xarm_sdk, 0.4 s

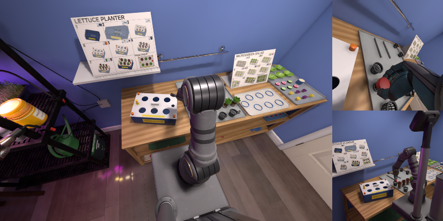R 460 -118 894, 0 0 -100, 57 -82 0, 26, tips 13 19 104, 21 58 106, 5 59 105. Base. Head -13 55. Camera 10 142 1516, 56 -13 -82, -23 -97 0
arm.set_servo_cartesian([460.4, -118.3, 894.3, -179.8, 0.1, 35.0])
arm.set_gripper_position(278)
arm.move_thumb(12.9, 19.3, 104.5)
arm.move_index(20.5, 58.0, 105.6)
arm.move_middle(5.3, 58.6, 104.9)
base.move(0.0, 0.0, 0.0)
head.move(-13.2, 54.8)

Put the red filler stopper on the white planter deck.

arm.set_servo_cartesian([495.1, -32.0, 895.2, -179.3, 0.1, 50.8])
arm.set_gripper_position(126)
arm.move_thumb(13.8, 32.7, 101.5)
arm.move_index(18.9, 51.7, 104.1)
arm.move_middle(5.6, 52.1, 103.1)
